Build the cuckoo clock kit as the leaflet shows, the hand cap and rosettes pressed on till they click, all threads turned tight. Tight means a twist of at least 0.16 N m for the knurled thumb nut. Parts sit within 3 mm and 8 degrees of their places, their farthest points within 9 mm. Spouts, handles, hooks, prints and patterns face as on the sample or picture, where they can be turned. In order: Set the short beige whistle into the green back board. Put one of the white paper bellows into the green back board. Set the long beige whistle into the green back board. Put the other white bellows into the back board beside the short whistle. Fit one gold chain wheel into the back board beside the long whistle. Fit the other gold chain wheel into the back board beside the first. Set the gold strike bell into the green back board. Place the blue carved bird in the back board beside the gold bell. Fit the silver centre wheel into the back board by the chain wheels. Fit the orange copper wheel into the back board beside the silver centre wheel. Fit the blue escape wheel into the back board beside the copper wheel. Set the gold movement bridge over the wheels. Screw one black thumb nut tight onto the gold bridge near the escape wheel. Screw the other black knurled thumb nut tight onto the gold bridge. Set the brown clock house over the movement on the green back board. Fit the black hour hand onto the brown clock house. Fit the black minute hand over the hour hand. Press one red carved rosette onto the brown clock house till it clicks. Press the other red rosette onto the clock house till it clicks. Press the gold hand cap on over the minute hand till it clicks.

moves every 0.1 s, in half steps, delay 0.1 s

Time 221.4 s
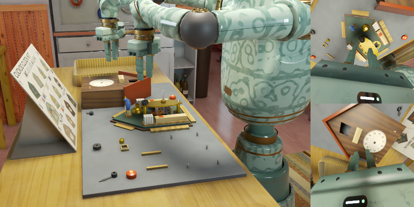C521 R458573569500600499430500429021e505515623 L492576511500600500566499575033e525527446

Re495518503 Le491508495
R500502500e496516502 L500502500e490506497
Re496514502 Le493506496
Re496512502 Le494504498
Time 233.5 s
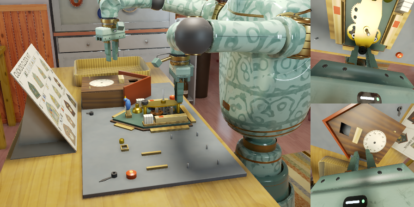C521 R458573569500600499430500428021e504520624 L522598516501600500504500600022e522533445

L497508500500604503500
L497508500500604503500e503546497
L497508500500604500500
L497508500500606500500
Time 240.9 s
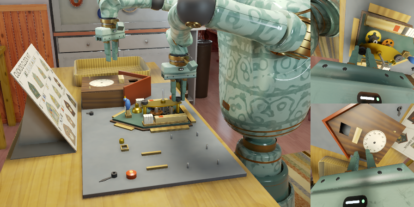C521 R458574569500600499430500429021e504520624 L521598516501600500400501501021e523517449

L502502501499612502500
L502502501500612500500
L502502501500612500500
L503502500500614500500
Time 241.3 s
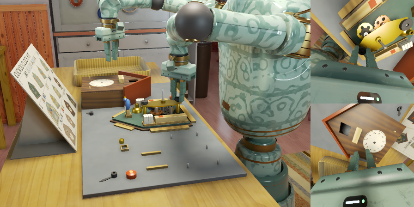C521 R458574569500600499430500429021e504520624 L521598516500600500433500574021e522526446

L503502500500614500500
L503502500500614500500
L503502500500614500500
L503502500500612500500
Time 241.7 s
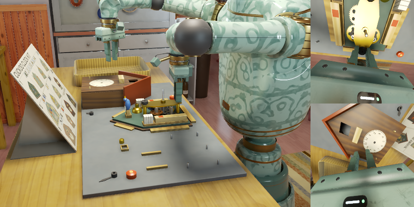C521 R458574569500600499430500429021e504520624 L521598517500600500510500599021e522534445

L503502500500612500500
L503502500500612500500
L504502498500614500500
L503502497500614500500e504544498
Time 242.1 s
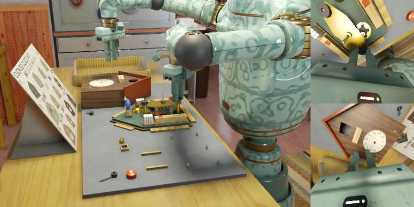C521 R458574569500600499430500429021e504520624 L521598517500600501580499559021e523542444

L503502497500614500500
L503502497500606500500
L501502498500568500500
hold
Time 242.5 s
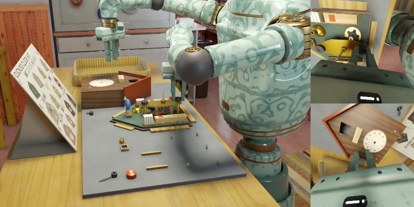C521 R458574569500600499430500429021e504520624 L521598517501600501600499492021e524549444

L500502497
hold
L500502497500500500513
hold
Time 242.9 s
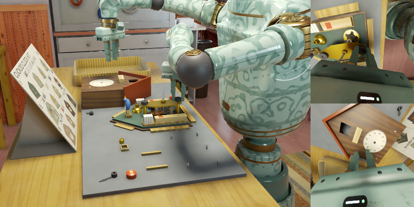C521 R458574569500600499430500429021e504520624 L521598517501600501598499481030e524550444

hold
hold
L502502501499492502500
L502502501500452500500
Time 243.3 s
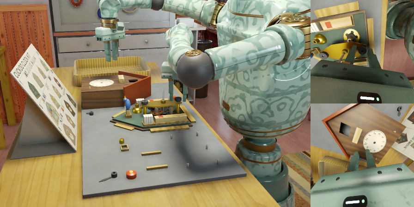C521 R458574569500600499430500428021e504520624 L521598517501600501599499483034e524550444

L503500500500412500500
L501500498500392500500e496458499
L500502500500388500500
L500502500500386500500
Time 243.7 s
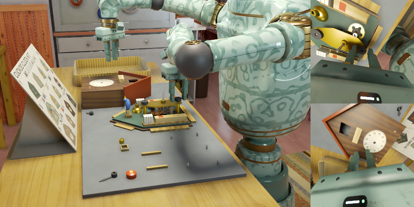C521 R458574569500600499430500428021e504520624 L521598516500600501585499553034e523542444

L502502501500388500500
L502500501503386500500
L502500501503386500500
L501500498500388500500e500464503
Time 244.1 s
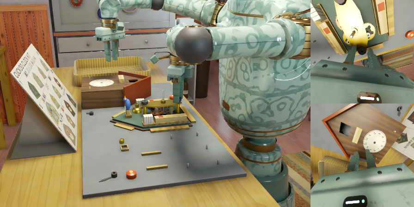C521 R458574569500600499430500429021e504520624 L521598517500600501517499598034e522533444

L501502498498388499500
L502502501501386498500
L502500501501388498500
L500500500500388500500
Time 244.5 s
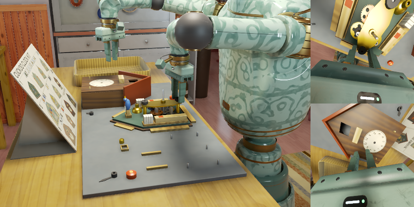C521 R458574569500600499430500429021e504520624 L521598516501600501439500579034e523525446

L500502500500388500500
L502502501500388500500
L503502500501388498500
L503500500501388498500
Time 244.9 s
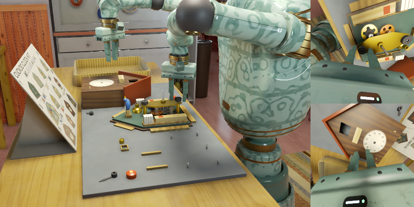C521 R458574569500600499430500429021e504520624 L521598517500600500400500508034e523516449

L503500500501388498500
L502502501500386500500
L500502500500386500500
L500500500501386498500
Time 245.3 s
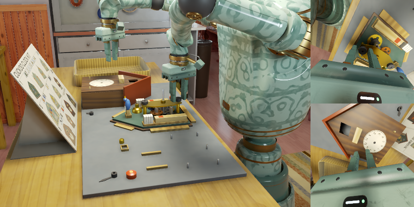C521 R458574569500600499430500429021e504520624 L521598516501600500428500431034e525507454

L502500501501388498500
L502502501501386498500
L502502501500388500500
L503502500500388500500
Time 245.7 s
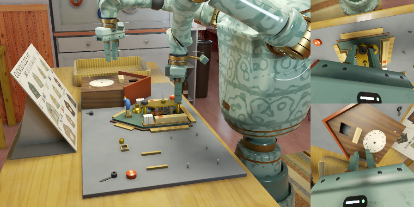C521 R458574569500600499430500429021e504520624 L521598516501600501492501400034e527501458

L503502500501388498500
L503500500501388498500
L500500500501396498500
L500502500500434500500
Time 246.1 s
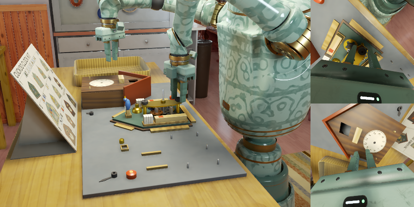C521 R458574569500600499430500429021e504520624 L521598516501600501575500433034e533490469

L502502501500476500500
hold
L501502498500500500496
hold
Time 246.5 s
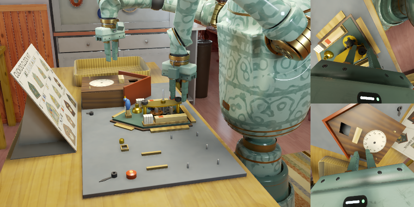C521 R458574569500600499430500428021e504520624 L521598517501600501581500442032e534489470

L502502501500502500496
hold
L500502500500500500496
hold
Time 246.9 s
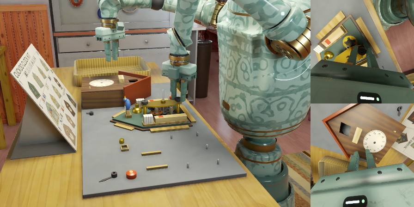C521 R458574569500600499430500429021e504520624 L521598517501600501581500441023e534489470

L500502500500500500496
hold
L500502500500508500496
L500502500500546500500e493510481
L500502500499588502505
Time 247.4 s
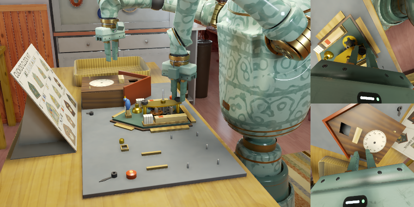C521 R458574569500600499430500429021e504520624 L521598517501600501580500440023e533489470

L500502500500610503500
L498502499502614501500
L499502502500612500500
L499502502500614500500
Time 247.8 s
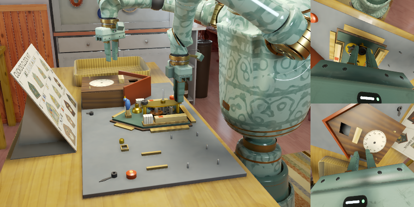C521 R458574569500600499430500428021e504520624 L521598516501600500521500402023e529496462

L499502502502614501500
L499502502502614501500
L499502502502614501500
L499502502502614501500
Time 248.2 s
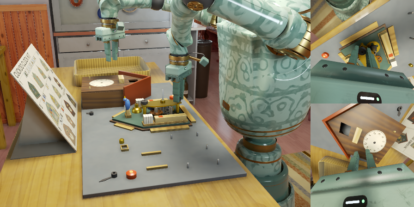C521 R458574569500600499430500428021e504520624 L521598516501600500433501426023e525508453

L500502503500614500500
L500502503500614500500
L502502501502614501500
L503502503502612501500
